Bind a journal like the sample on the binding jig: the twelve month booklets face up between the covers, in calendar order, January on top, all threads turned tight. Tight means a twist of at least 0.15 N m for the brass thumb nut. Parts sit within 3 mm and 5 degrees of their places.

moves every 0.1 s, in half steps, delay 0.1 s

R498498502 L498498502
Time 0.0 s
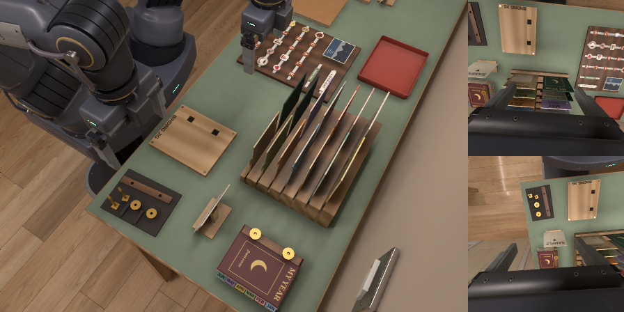C561 R461636332500600500552500585110e386582355 L515647392500600500552500585110e481582463

R498494502 L498494502
R498484502e502484500 L498484502e500484500
R498468502e500468500 L498468500e500468500
R498454502e500458500 L498454500e500458498
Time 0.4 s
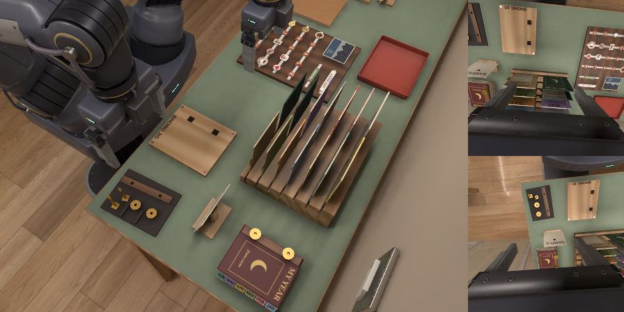C561 R461634332500600500552500585110e386581355 L515645392500600500552500585110e481581463

R498444502e502458498 L498444502e500458498
R498448502e502458498 L498450502e500458500
R498456500e502458500 L498456502e502458500
R498462500e502458500 L498462502e502458500
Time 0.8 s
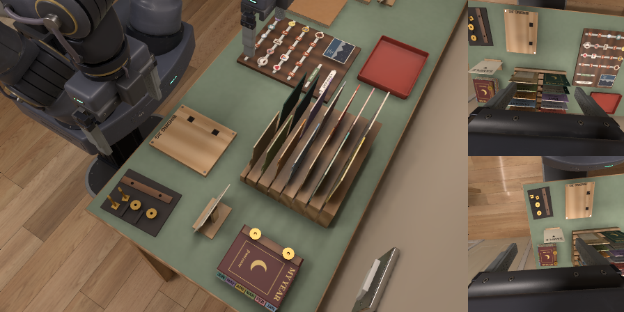C561 R461623332500600500552500585110e386572355 L515634392500600500552500585110e481572463

R500456502e502456500 L500456502e500456500
R498456502e502456500 L498454502e500456498
R498456502e500458500 L498456500e500458500
R498456502e500456500 L498456500e502458500
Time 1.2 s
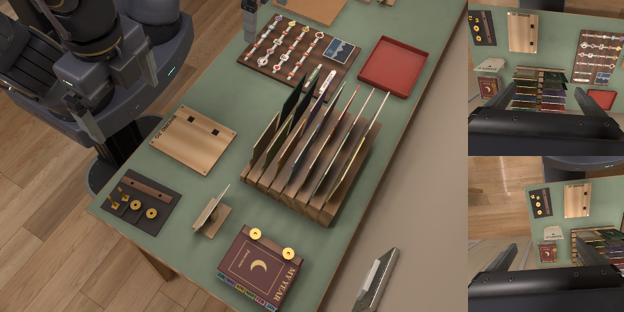C561 R461615332500600500552500585110e386563355 L515625392500600500552500585110e481564463

R498460502e500458500 L498462502e502458500
R498472502e500458500 L498472502e502458500
R498486502 L498486502
hold
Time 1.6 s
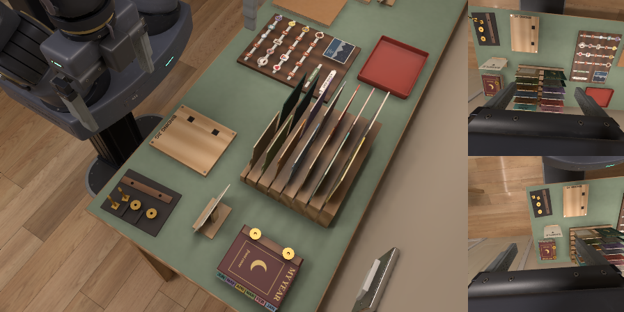C561 R461608332500600500552500585110e386554355 L515618392500600500552500585110e481555463

hold
hold
hold
B500500499
B499498491
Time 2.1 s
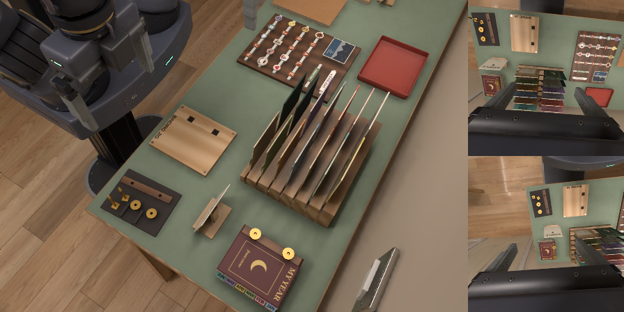C561 R461608333500600500552500585110e386553355 L515619392500600500552500585110e481554463

B497494477
B494489461
B492485447
B491482436
